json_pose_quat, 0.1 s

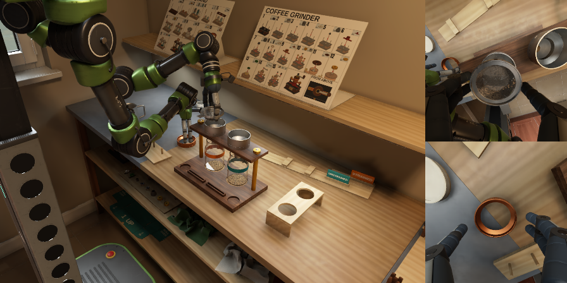R 557 -10 873, 0 0 -100, -54 -84 0, 101, tips 0 -59 146, 12 58 146, -12 58 146. L 500 -243 1090, 1 1 -100, -46 -89 -1, 81, tips 0 50 146, 12 -49 147, -12 -48 147. Base. Camera -247 -1043 1623, 58 62 -52, 73 -68 0
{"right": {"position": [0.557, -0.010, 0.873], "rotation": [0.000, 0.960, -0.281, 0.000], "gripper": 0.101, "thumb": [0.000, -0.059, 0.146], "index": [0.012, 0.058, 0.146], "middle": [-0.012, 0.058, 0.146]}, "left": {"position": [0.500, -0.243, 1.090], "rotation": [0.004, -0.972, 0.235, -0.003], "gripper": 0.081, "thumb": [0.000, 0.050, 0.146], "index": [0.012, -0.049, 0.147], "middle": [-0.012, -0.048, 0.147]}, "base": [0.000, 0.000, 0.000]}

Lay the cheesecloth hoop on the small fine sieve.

{"right": {"position": [0.556, -0.010, 0.873], "rotation": [0.001, 0.960, -0.281, 0.000], "thumb": [0.000, -0.060, 0.145], "index": [0.012, 0.059, 0.147], "middle": [-0.012, 0.058, 0.147]}, "left": {"position": [0.499, -0.248, 1.089], "rotation": [0.002, -0.976, 0.219, 0.000], "gripper": 0.067, "thumb": [0.000, 0.044, 0.146], "index": [0.012, -0.043, 0.147], "middle": [-0.012, -0.043, 0.147]}}
